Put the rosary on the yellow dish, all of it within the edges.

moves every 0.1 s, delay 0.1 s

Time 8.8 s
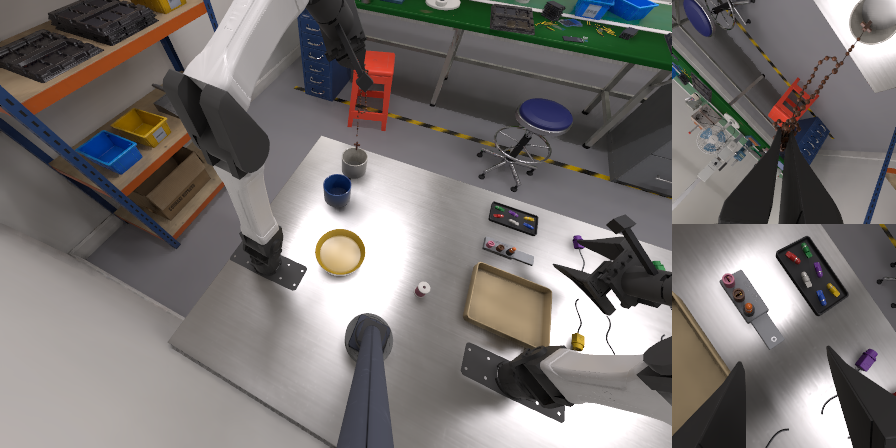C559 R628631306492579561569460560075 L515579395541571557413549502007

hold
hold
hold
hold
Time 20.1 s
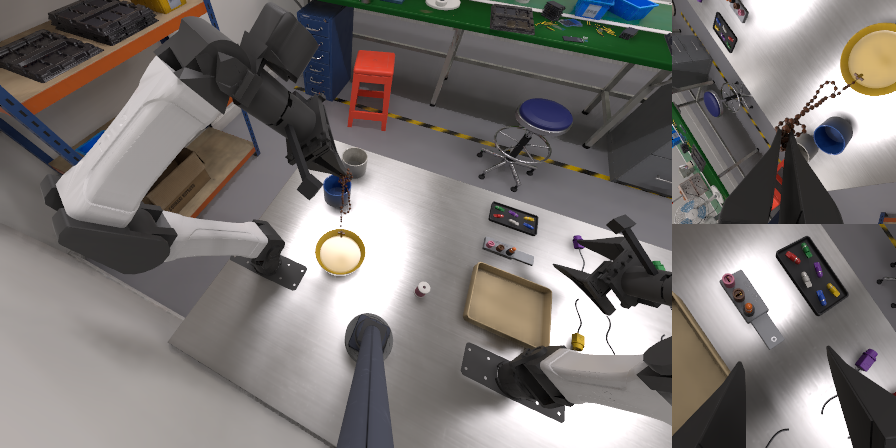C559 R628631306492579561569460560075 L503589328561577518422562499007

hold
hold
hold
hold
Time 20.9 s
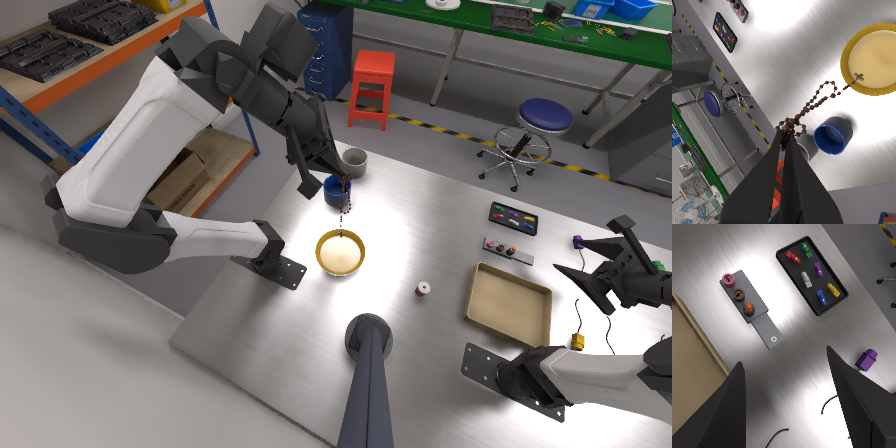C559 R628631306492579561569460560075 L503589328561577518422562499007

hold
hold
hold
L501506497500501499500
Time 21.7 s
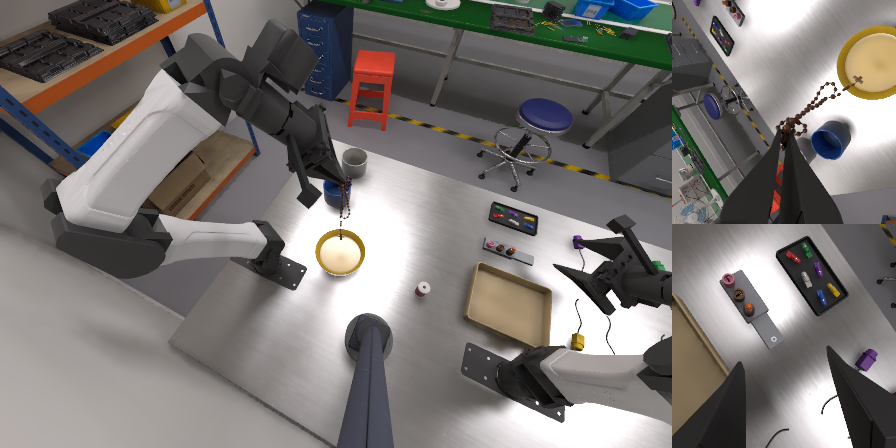C559 R628631306492579561569460560075 L503593326562577517422563501007

L501528494500502499500
L502529495500503500500
L501531495500503500500
L500538495500503499500
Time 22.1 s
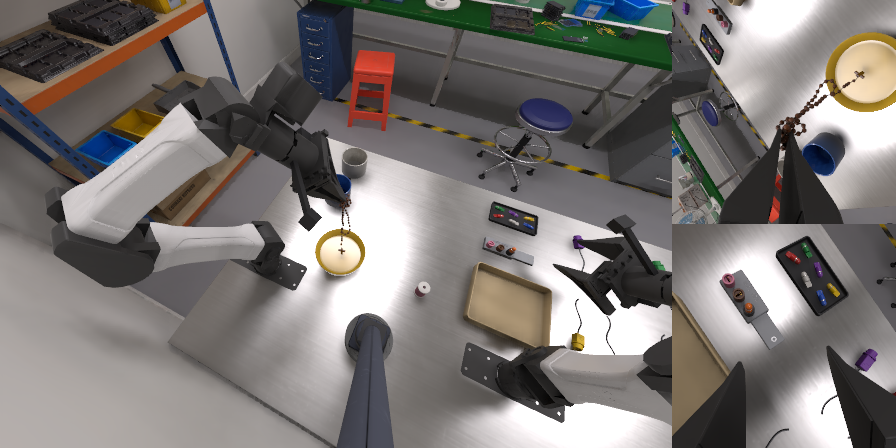C559 R628631306492579561569460560075 L504605324562577514422562503007

L499546496500503500500
L498549496
L499549496501503499500
L499550497
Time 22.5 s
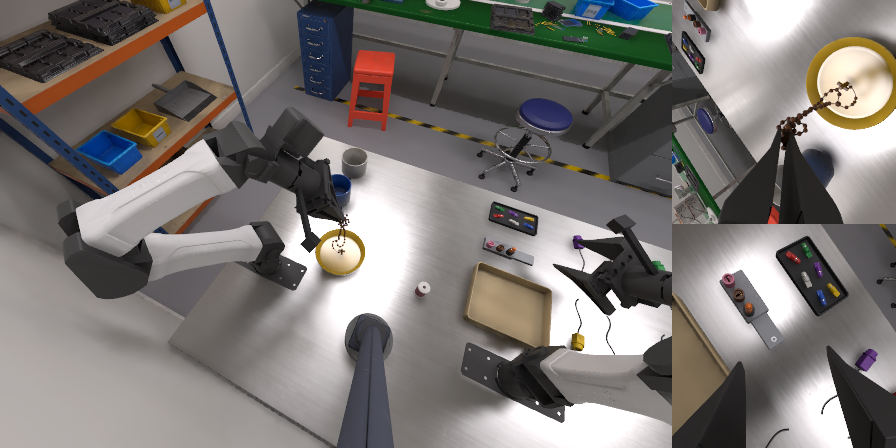C559 R628631306492579561569460560075 L503622322562577512422562505007

L499549498500503499500
L500548498500504500500
L500543499
L500533500
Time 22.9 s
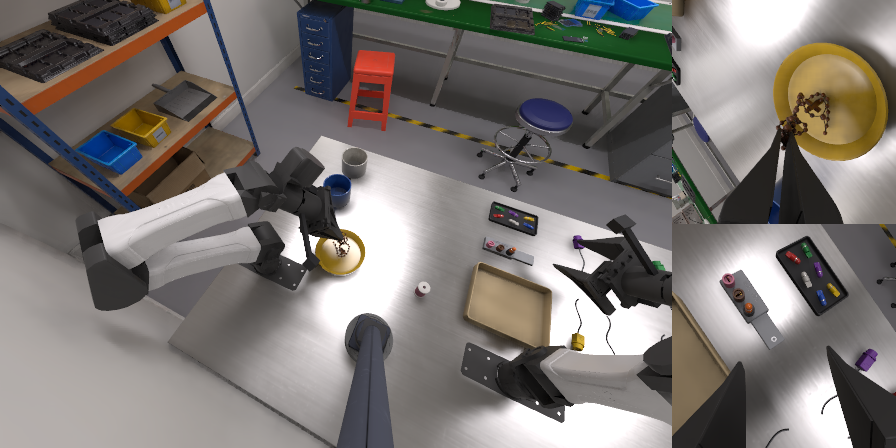C559 R628631306492579561569460560075 L503641321563577510422563508007

L501522500500501499500
L501512500
hold
L500502499500501500500
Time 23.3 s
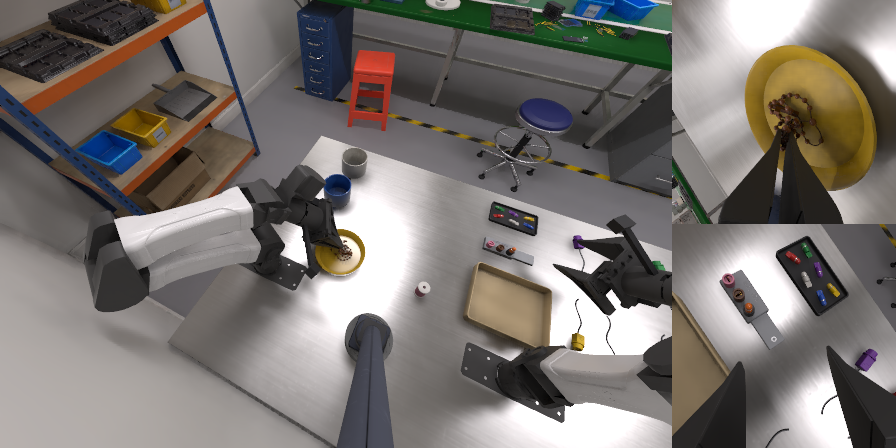C559 R628631306492579561569460560075 L503651322564577510423563509007

L500501499
L500501500500501500523
hold
hold
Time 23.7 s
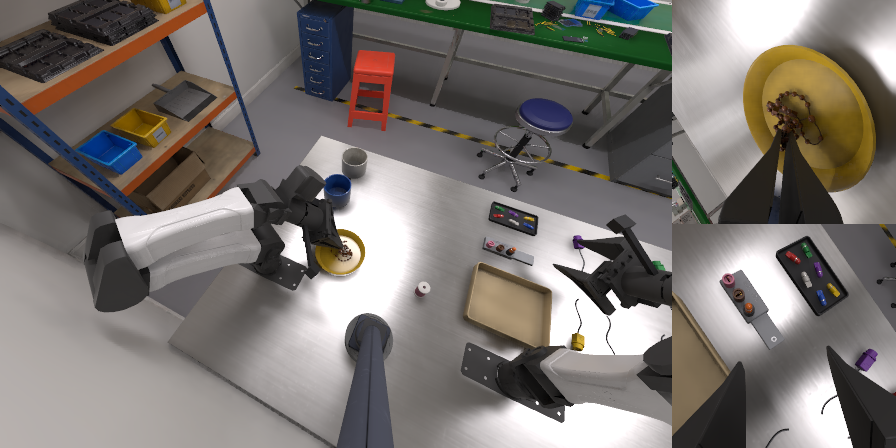C559 R628631306492579561569460560075 L503651322564577510423563509014

hold
L499500499
L497496499
L494492498
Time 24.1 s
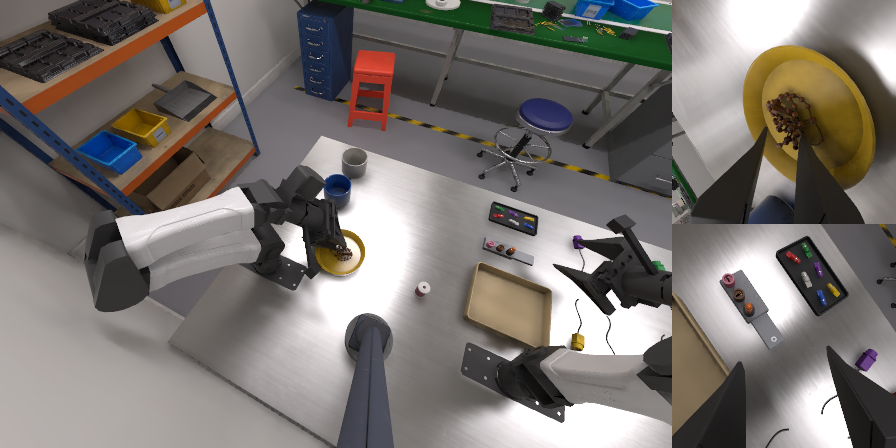C559 R628631306492579561569460560075 L503651322564577509423563510030

L491483498
L488474498500500500540
L489465499500500499540
L490461498500500500540
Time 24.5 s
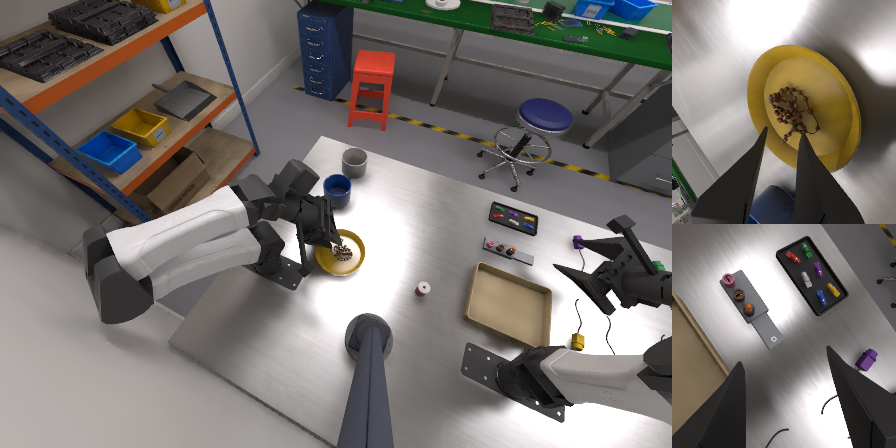C559 R628631306492579561569460560075 L499645321563577509423563510032

L492460499500500500521
L494461499
L497468499
L499476498
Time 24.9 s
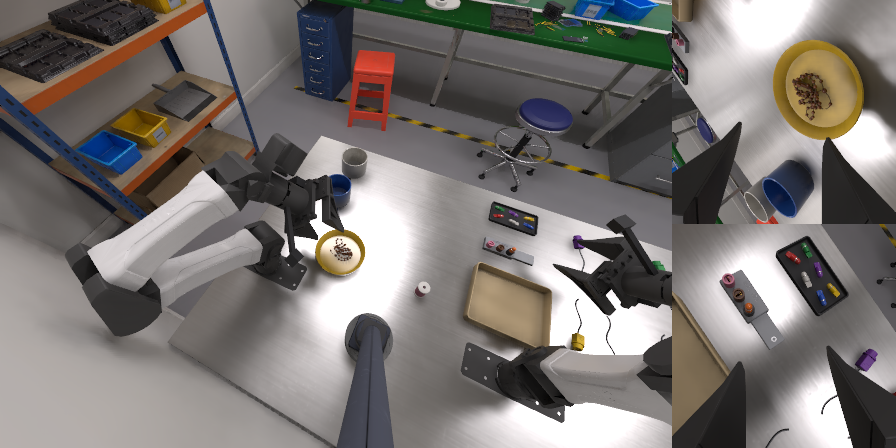C559 R628631306492579561569460560075 L496630321564577510423563510075

L499487499
hold
hold
hold
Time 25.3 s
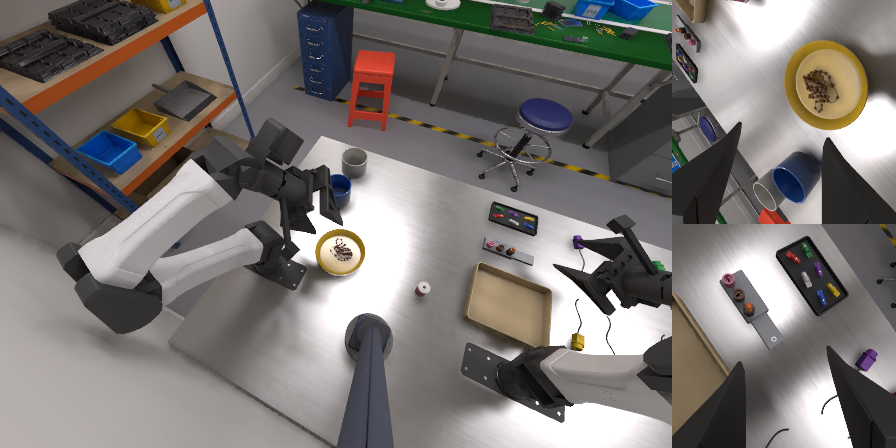C559 R628631306492579561569460560075 L496624320563577509423563510075

hold
hold
hold
hold
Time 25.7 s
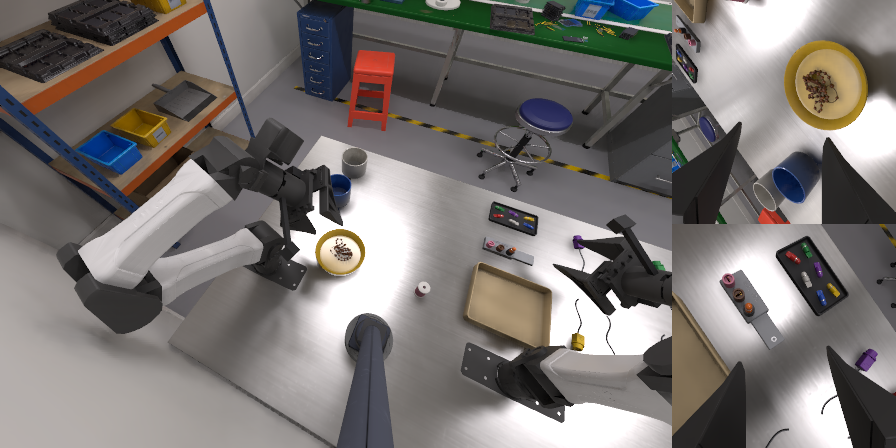C559 R628631306492579561569460560075 L496624320563577509423563510075

hold
hold
hold
hold
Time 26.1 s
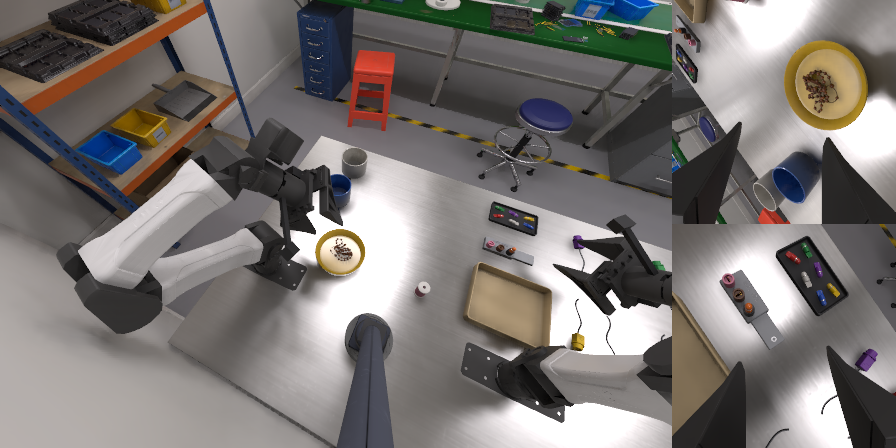C559 R628631306492579561569460560075 L496624320563577509423563510075

done
